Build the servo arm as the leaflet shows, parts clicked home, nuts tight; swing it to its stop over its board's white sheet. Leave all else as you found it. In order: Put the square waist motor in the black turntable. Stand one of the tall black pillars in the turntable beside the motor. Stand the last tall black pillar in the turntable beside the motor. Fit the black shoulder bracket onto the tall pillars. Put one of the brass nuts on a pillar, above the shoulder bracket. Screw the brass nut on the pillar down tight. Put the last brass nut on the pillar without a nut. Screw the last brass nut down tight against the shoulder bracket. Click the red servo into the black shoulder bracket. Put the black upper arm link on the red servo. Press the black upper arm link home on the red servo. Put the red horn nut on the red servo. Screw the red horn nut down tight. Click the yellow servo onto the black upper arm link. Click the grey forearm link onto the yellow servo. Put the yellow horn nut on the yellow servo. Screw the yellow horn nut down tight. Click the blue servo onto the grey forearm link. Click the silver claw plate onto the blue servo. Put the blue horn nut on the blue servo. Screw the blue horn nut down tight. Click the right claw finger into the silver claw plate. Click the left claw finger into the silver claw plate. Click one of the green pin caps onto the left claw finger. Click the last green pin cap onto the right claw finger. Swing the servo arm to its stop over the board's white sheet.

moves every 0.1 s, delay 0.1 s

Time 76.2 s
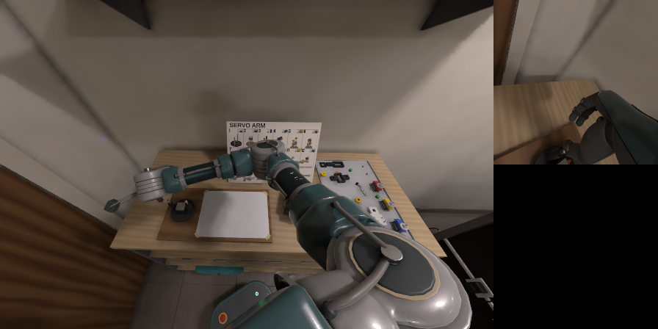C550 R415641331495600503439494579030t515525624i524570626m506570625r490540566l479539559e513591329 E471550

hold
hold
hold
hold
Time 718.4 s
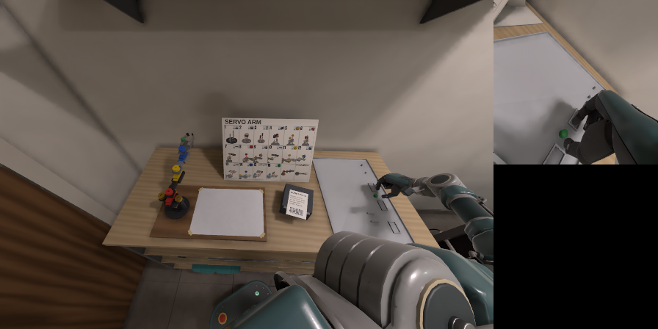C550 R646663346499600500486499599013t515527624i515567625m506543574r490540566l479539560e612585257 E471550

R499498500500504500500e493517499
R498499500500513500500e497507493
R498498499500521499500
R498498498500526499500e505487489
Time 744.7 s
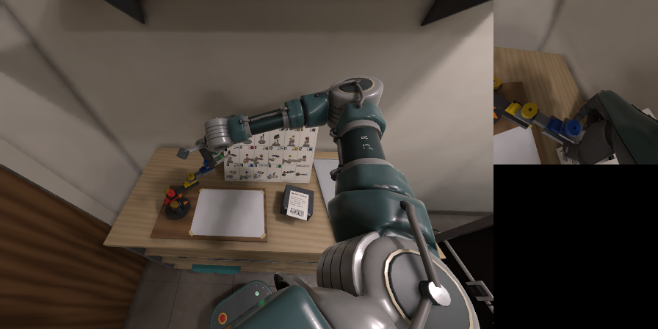C550 R462623356499600501443499582020t515523624i515571625m506543574r491540566l479539559e556553335 E471550

R512500474500518499500e496499501
R510500472500518500500e492499502
R509500471499518500500e490500503
R507500471499517499500
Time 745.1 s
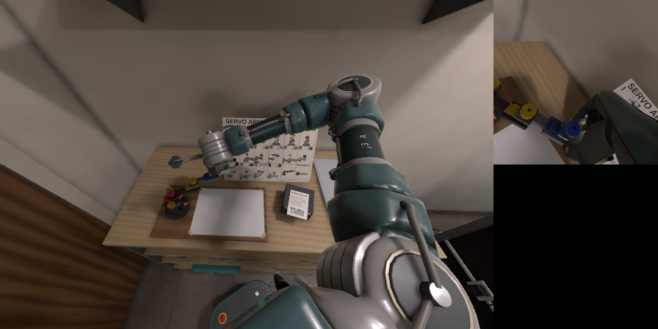C550 R467622345499600501468498595019t515523624i515570626m506543574r491540566l479539559e555552335 E471550

R505500471500517499500i500496499
R503500471500517499500
R502500476499514499500
R500500481499511500500
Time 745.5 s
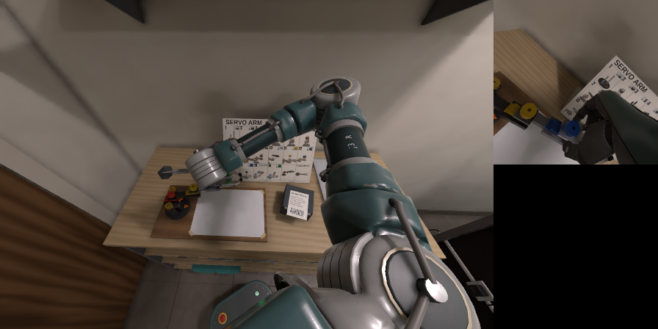C550 R470622334500600501493499600019t515523624i515570626m506543574r491540566l479539559e547554337 E471550

R499500483500509500500
R499500484500508499500e484500502
R499500489500505499500i501497499
hold
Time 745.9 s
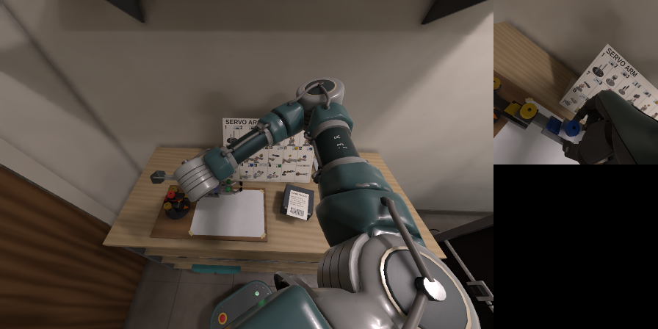C550 R470622328500600501507499600020t515523624i515571626m506543574r491540566l479539559e540555338 E471550

hold
hold
R499500501499498500500t500496500i500498499
R499498503499496500500t500490500i500504499
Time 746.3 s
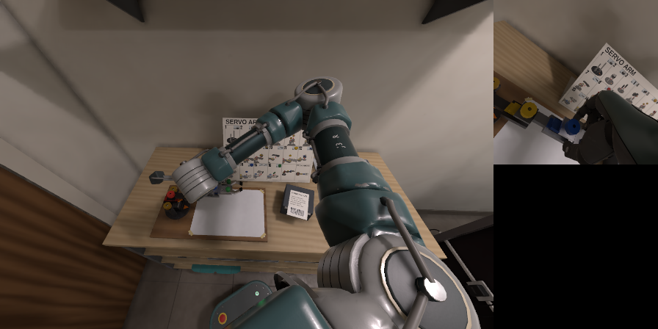C550 R470622327500600501507499600020t515523624i515573625m506544574r491540566l479539559e538554338 E471550

R500491503500497500500t500487500i500511499
R499483500i500513500
R499476495i500508500
R499472489i500503501
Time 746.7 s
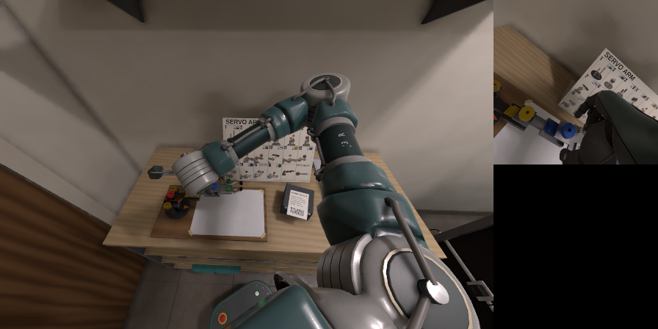C550 R470617328500600501504499600038t515511624i515583625m506544574r491540566l479539559e541552338 E471550

R499473482e494479498
R498476476e488470497
R499481475e485470495
R499486479e488473495
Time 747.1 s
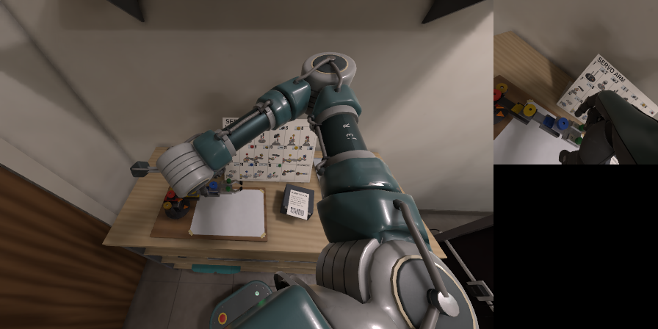C550 R469605320500600501503499600040t515509624i515584626m506544574r491540566l479539559e538543337 E471550

R499493487e494484497
R500497495
hold
hold
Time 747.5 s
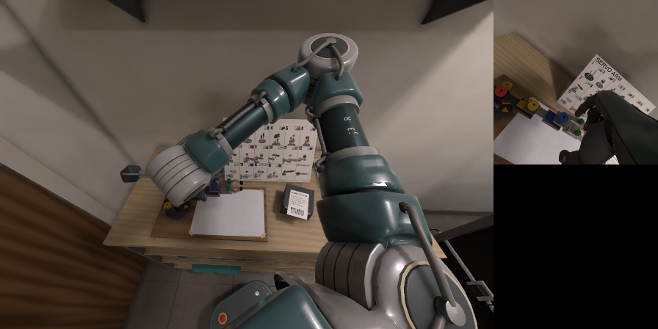C550 R469603316500600501504499600040t515509624i515584626m506544574r491540566l479539559e534536336 E471550

hold
R499500498
hold
hold
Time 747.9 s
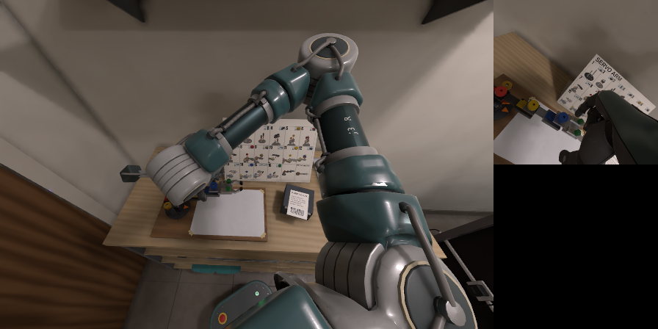C550 R469603316500600501503499600040t515509624i515584626m506544574r491540566l479539559e534536336 E471550

hold
hold
hold
hold
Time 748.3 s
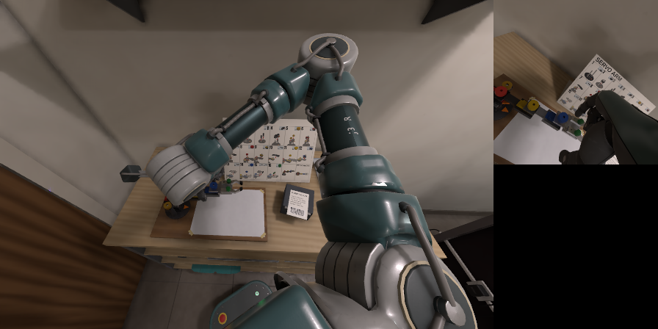C550 R469603316500600501503499600040t515509624i515584626m506544574r491540566l479539559e534536336 E471550

done
